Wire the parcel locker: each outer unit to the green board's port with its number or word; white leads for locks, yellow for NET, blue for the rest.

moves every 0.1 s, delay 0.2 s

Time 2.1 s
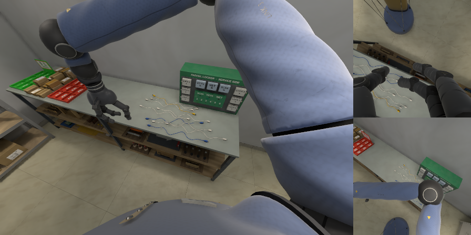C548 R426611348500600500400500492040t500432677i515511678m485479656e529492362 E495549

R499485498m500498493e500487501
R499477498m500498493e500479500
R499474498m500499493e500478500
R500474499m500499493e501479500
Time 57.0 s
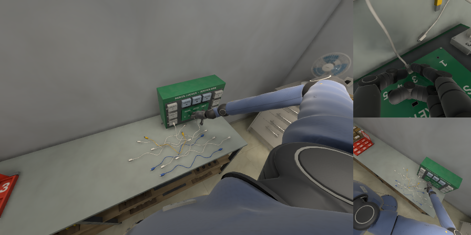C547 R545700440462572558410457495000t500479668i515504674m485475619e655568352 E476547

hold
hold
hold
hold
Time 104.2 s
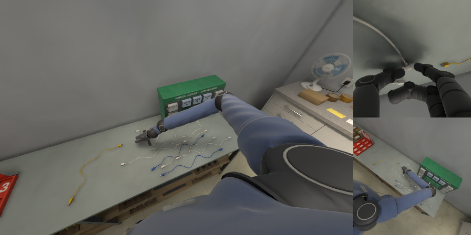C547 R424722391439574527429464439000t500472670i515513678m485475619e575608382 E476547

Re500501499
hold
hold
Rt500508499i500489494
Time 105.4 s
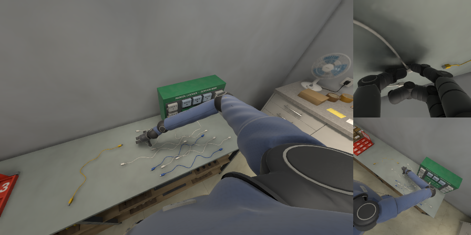C547 R424723391439574527429464439000t500477669i515504673m485475619e575608382 E476547

hold
hold
R500492497
R499485495
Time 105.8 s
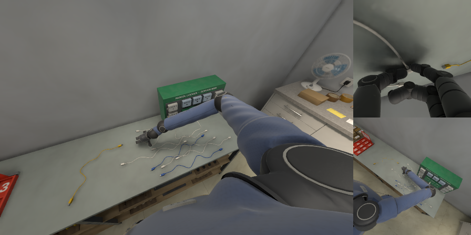C547 R424723391439574527429464439000t500477668i515505673m485475619e575608382 E476547

R499473492e505488505
R498463489e506483507
R498452487e507478508
R497447485500500500500e506476508
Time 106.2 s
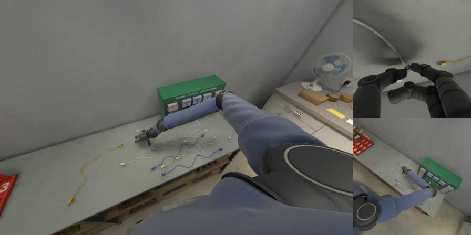C547 R424712388439574527429464439000t500477668i515505673m485475619e577603383 E476547

R497445483e504474509
R496444482e502474509
R496444481e500473509
R497445480e497472509
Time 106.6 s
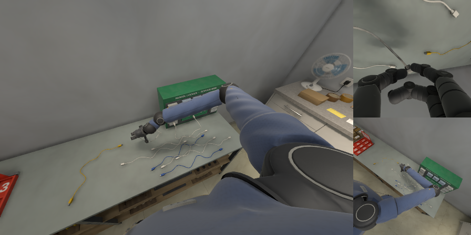C547 R423690382438574528429464440000t500477668i515505673m485475619e579593387 E476547

R496445479e494472509
R496445477e491471509
R495445477e488467510
R496447476e485466509
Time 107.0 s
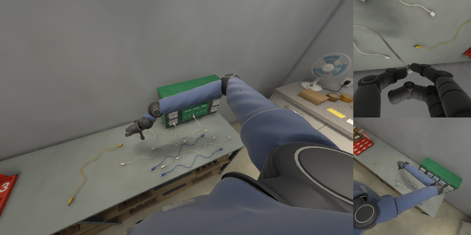C547 R422670375438574528429464440000t500477668i515505673m485475619e577584390 E476547

R495447475e481466508
R495447473e478462508
R495447472e476458508
R494447471e473456506
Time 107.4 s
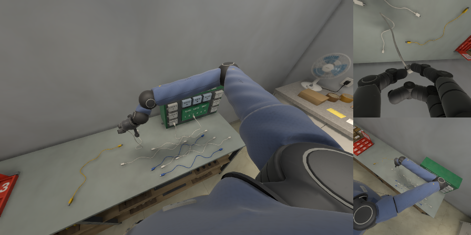C547 R420645364438574528429463439000t500478668i515505673m485475619e568567394 E476547

R495449471e472455503
R494449470e471453500
R494449469e470452499
R495449468e471447496
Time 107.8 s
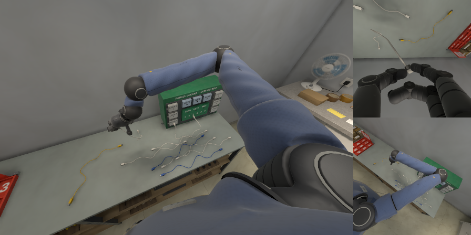C547 R419627354438574528429463439000t500478668i515505673m485475619e559553396 E476547

R495448468e474446494
R496451467e475449491
R498450468e481450490
R503454469500499500500e490452488
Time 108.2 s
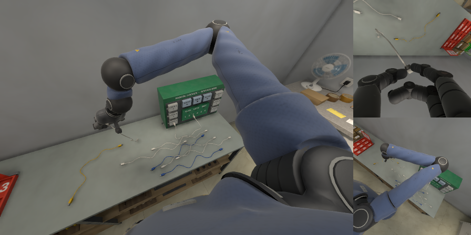C547 R418606342438574528429463440000t500478668i515505673m485475619e546531394 E476547

R511463475499498501500e512450488
R520475481498497501500e529463492
R529494492496497500500e545496502
R533511503495498500500e553535513
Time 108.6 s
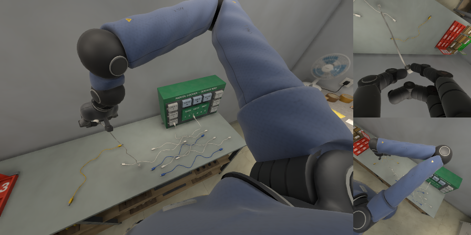C546 R422588331437573526431462438000t500478668i515505673m485475619e544504388 E476547

R534527514492501499500e558557516
R532536520491503499500e562560512
R529540521490504499500e564558506
R528541520490505498500e563554501
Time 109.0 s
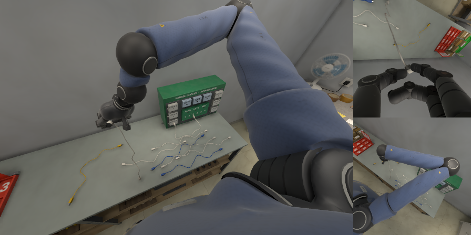C547 R436598335437576519430456443000t500478668i515505673m485475619e565521393 E476547

R529541520490506498500e564550495
R530541521490507499500e565547490
R531540522491508500500
R532538523492508500500
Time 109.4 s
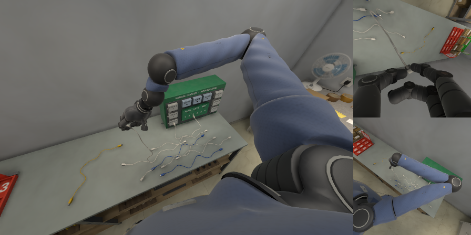C547 R447613343440579513426451454000t500478668i515505673m485475619e583536392 E476547

R534538524493508500500
R535536524493508501500
R536534523494509501500e562525470
R538532523495509501500e559519467
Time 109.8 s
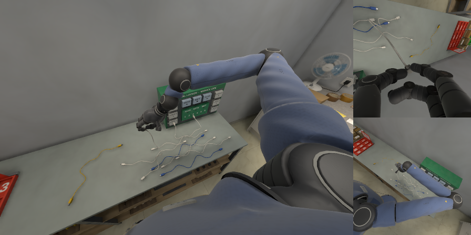C547 R461630353441580510422446469000t500478668i515505673m485475619e608553386 E476547

R539530522496509501500e557516465
R541529522497509501500e555512463
R542526523499509501500e552508462
R543525524499509501500e549505461
